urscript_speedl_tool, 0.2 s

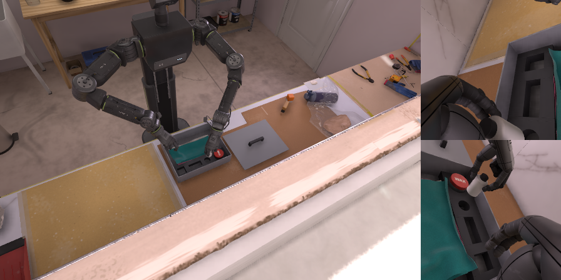R -132 1095 698, 0 100 0, 91 0 -42, 53, tips 13 7 104, 20 72 105, 5 72 105, -8 34 55, -18 32 50. L 72 1125 695, 1 100 1, 37 -1 93, 25, tips 13 -19 105, 20 -56 106, 6 -57 105, -9 -36 47, -18 -35 42. Base. Camera 1248, 6 83 56, 100 -7 0

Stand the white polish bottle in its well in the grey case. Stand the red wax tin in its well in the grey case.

speedl(in_tool([0.000, 0.000, 0.000, 0.00, 0.00, 0.00]), a=5) # right
rq_move(89) # right
set_thumb([0.000, 0.000, 0.000]) # right
set_index([0.000, 0.000, 0.000]) # right
set_middle([0.000, 0.000, 0.000]) # right
set_ring([0.000, 0.000, 0.000]) # right
set_little([0.000, 0.000, 0.000]) # right
speedl(in_tool([-0.001, -0.012, 0.036, 0.00, 0.00, 0.00]), a=5) # left
rq_move(223) # left
set_thumb([0.000, 0.000, 0.000]) # left
set_index([0.000, 0.000, 0.000]) # left
set_middle([0.000, 0.000, 0.000]) # left
set_ring([0.000, 0.000, 0.000]) # left
set_little([0.000, 0.000, 0.000]) # left
set_base([0.000, 0.000, 0.00])
